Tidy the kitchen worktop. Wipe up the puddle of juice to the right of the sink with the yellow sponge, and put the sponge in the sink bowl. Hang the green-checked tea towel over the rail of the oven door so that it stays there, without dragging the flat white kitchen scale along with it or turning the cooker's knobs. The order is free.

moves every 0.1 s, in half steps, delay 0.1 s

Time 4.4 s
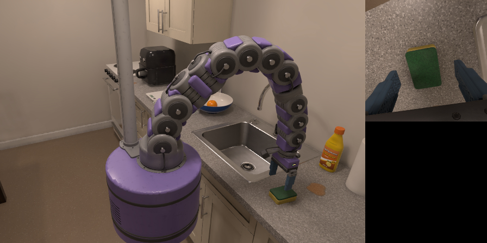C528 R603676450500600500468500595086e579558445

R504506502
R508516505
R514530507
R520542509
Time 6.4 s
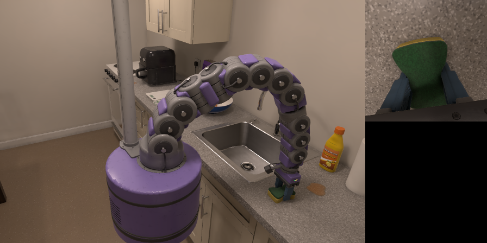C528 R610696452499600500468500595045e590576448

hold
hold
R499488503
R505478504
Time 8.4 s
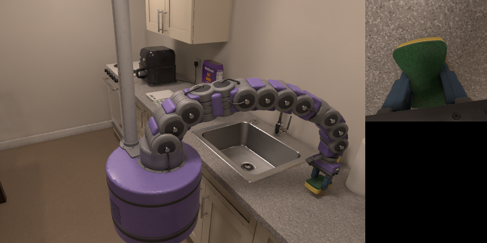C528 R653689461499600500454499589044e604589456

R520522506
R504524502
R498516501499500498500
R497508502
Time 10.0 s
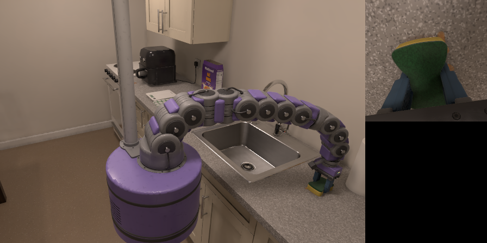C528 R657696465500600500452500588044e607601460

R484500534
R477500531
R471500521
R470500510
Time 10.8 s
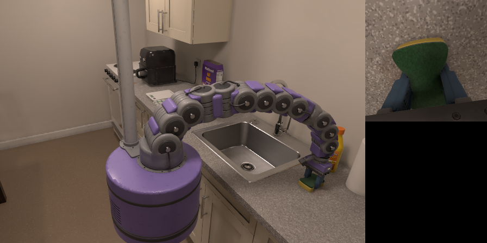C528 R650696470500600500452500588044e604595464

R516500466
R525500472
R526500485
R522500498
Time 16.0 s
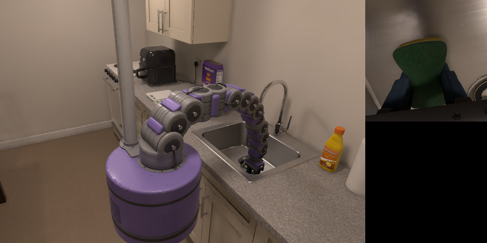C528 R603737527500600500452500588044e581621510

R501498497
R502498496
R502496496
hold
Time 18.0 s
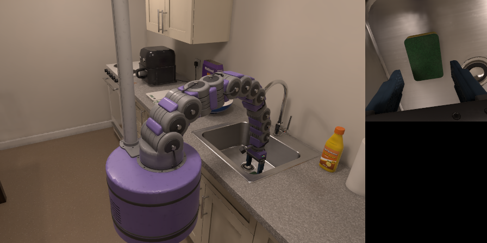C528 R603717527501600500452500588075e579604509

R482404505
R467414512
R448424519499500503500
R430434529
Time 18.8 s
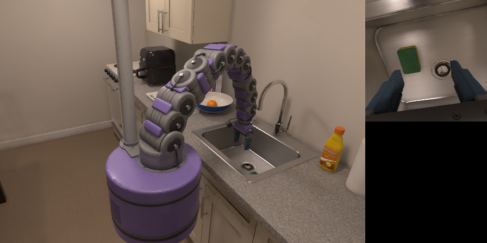C528 R581685536501600500453500588075e560571515

R412448538
R415446538
R420452535
R430458529
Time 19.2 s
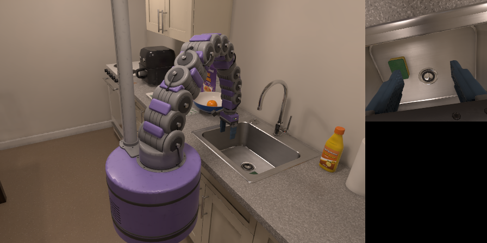C528 R565676544501600500453500588075e544561521

R444466520
R462478511
R478488507
hold
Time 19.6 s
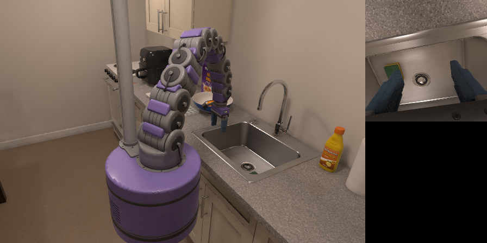C528 R553669549501600500453500588075e533555524

hold
R500496496
hold
hold
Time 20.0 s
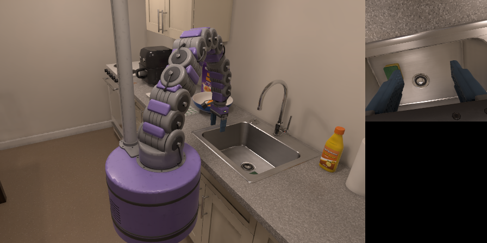C528 R553669550500600500453500588075e532555524

hold
B500504499
B500512499
B499522498
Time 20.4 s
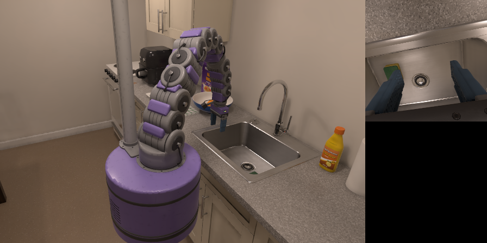C528 R553668550500600500453500588075e532555525

B499531497
B499539496
B500546496
B499552495
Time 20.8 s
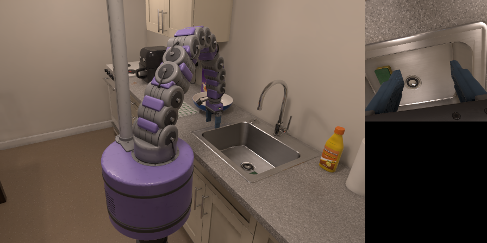C528 R546668561500600500453500588075e525555535

B499558495
B499562494
B499566494
B499569494
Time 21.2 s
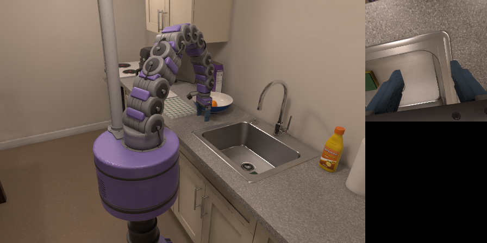C528 R534669582500600500455500589075e513555555

B499570493
B499569493
B499569494
B499567494
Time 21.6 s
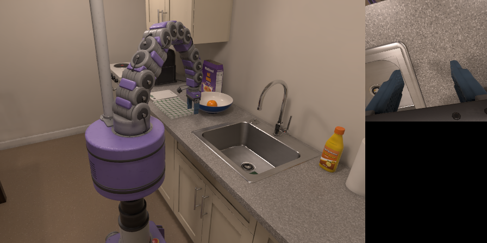C528 R521669603500600500457500590075e499555579

B499563494
B499559494
B499553495
B500548496
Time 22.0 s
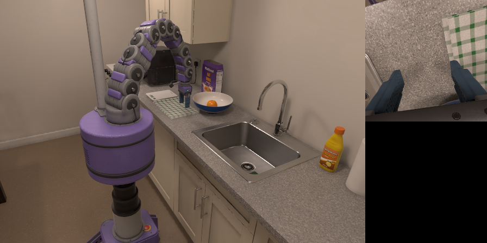C528 R508669629500600500458501591075e487555602

B500540496
B499533497
B499524498
B500515499
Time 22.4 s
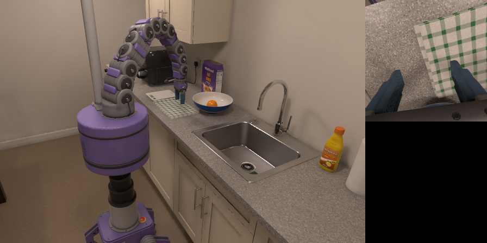C528 R501669642500600500459500591075e480555616

B500507499
hold
hold
hold
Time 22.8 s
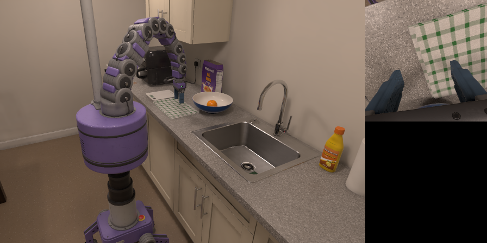C528 R500669644500600500460500591075e478554619

hold
hold
hold
hold
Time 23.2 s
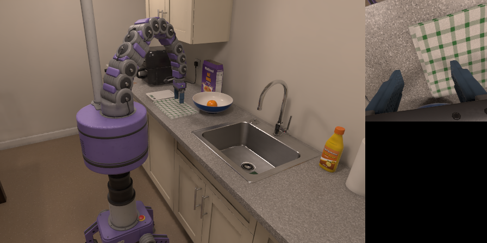C528 R500668644500600500460500591075e477555620

hold
hold
R503506501500498500518
R507520507503498501500
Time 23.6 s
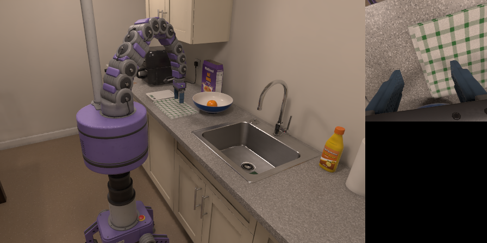C528 R500669644500600500459500591075e477555620

R515538516504496502500
R521554522504494502500
R526566529506494501500
R528572532506492501500
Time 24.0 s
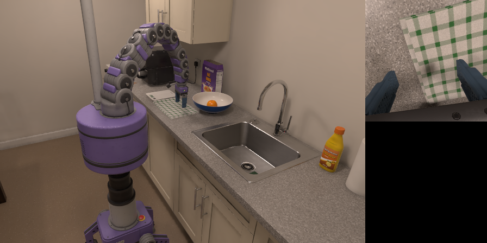C528 R504679649499600502456498590093e483563623

R521568525506494501500
R515558516506496501500
R508540509
R503528501502498499500
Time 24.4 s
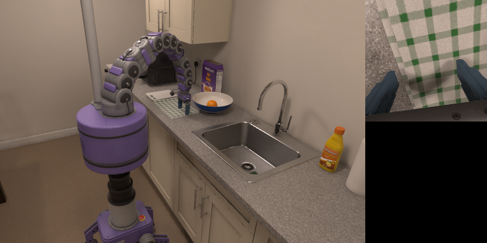C528 R508693654497600504453495588093e490577627

R499516498
R499506498
R499504498
hold
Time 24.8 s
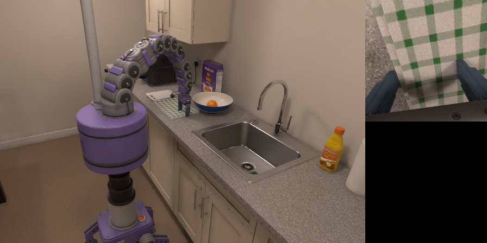C528 R509696654498600504452495588093e491581628

hold
hold
R499502498500500500500
hold
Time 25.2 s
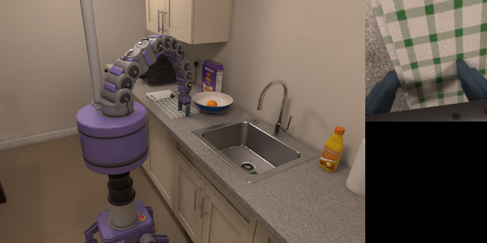C528 R509697654498600503452496588092e491581629

hold
hold
hold
R501502497
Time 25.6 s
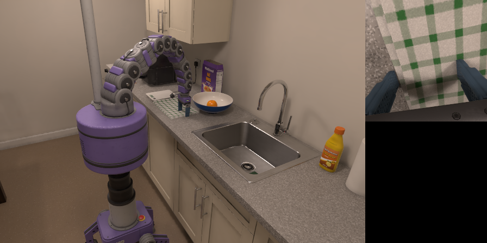C528 R509697654498600503452497588093e491582629

R501502497500500500500
R499502498500500500494
R497502502
R496502505502500499487
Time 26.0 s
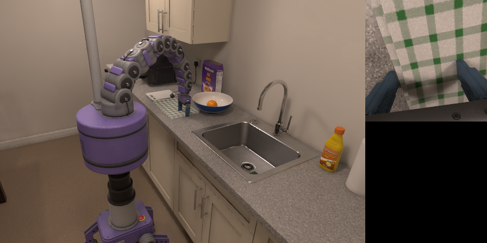C528 R509697654498600502452497588093e491582629

R495502508
R494502509501500502490
R492502510
R492502510503500501490
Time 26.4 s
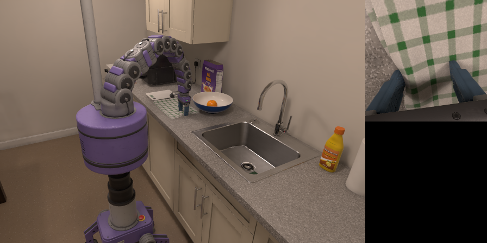C528 R508697656498600503452496588071e490582630

R492502513503500501490
R492502513503502501490
R491502515504502502490
R490502514504500502490
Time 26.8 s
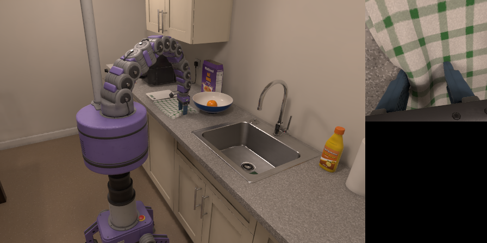C528 R507697658498600504452495588053e489582631

R489502517506500501490
R488502518506500501490
R487500520507500503490
R489500519508500505490
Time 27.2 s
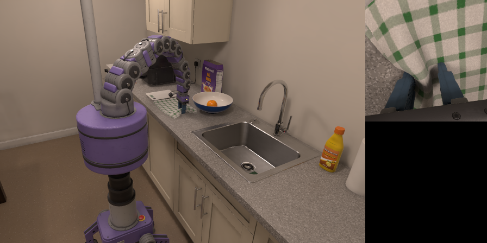C528 R505696660497600506452493587038e489582631

R492502513508500505490
R495502508507500503490
R496500505504502502490
R496500505503500501490
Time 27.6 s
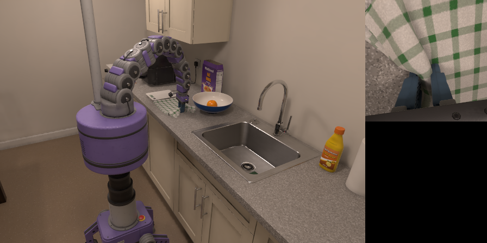C528 R504696663494599510452488587018e490583631

R497500502502500499491
R498500501500500500493
R500500500500500500494
R502502499502500499495
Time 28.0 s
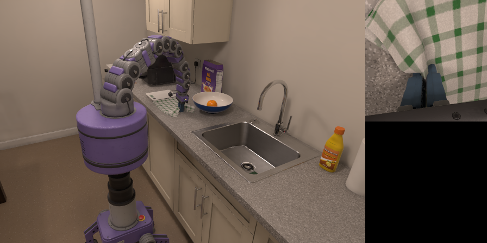C528 R504696663494599511453488587010e490583631

R499500498502500499495
hold
hold
hold
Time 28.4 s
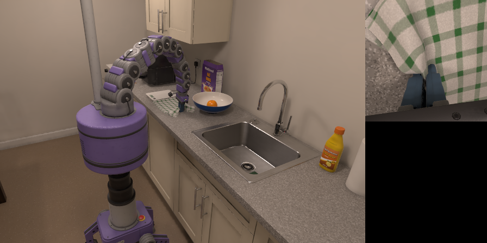C528 R504696663494599511453487587009e490582631

R500492500
R498480504
R495460508
R492440510
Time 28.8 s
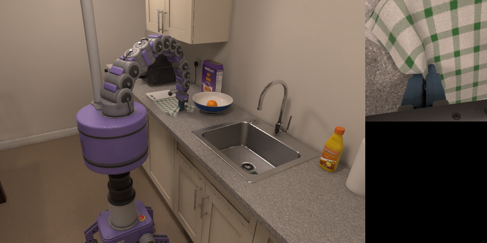C528 R503695664494599511453487587009e489581631

R490426514
R488418515
R489414517
R492410517501500502500
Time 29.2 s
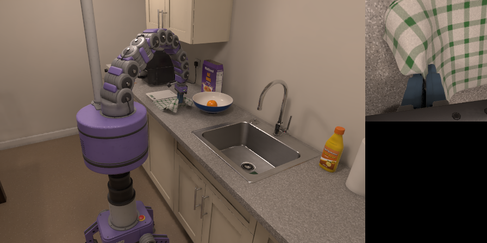C528 R501678668495599512452487587009e484570630

R488412515
R489412517
R489412517
R489414517
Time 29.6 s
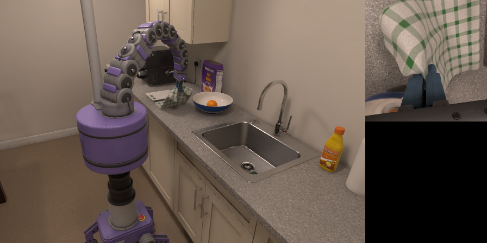C528 R499659672494599512453486587009e479557628

R488414515
R489410517
R489410517
R491416515
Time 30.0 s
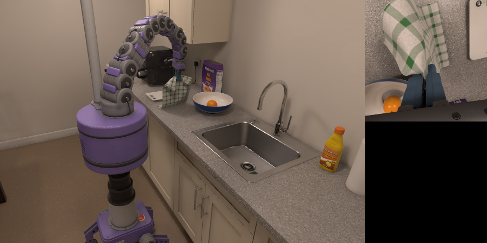C528 R497641676494599512453487587009e475546626

R492426513
R492436510
R494454506
R495470503
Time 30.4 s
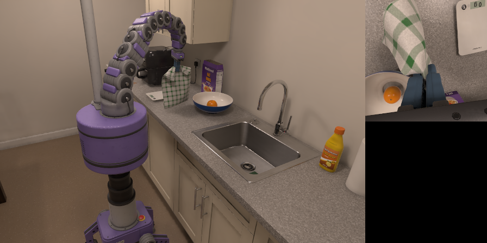C528 R495627679494599512453487587009e472539625

R497484499
hold
hold
hold
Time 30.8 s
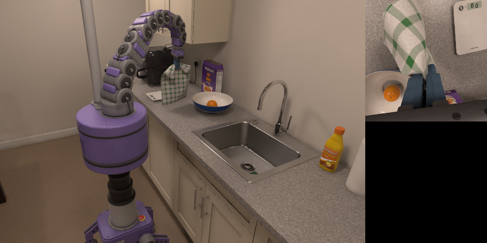C528 R495624680494599512453487587009e472538624

hold
hold
hold
hold
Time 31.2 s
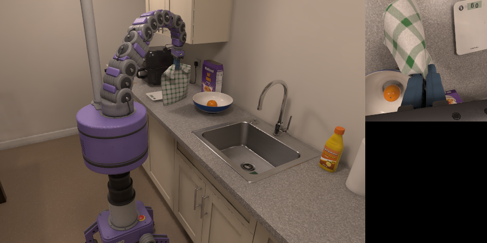C528 R495624680494599512453487587009e472538624

hold
hold
hold
hold
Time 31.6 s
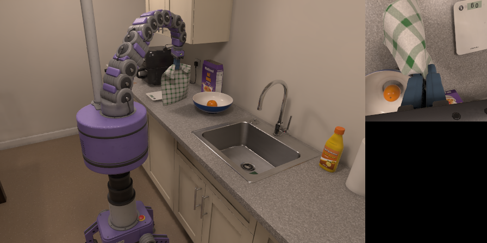C528 R495624680494599512453487587009e472538624

hold
hold
hold
hold
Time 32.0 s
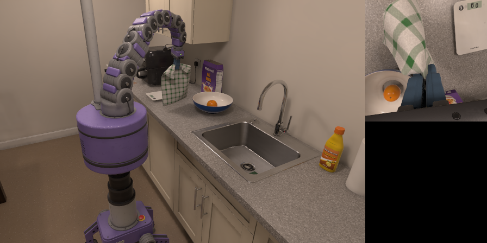C528 R495624680494599512453487587009e472538624

hold
hold
hold
hold
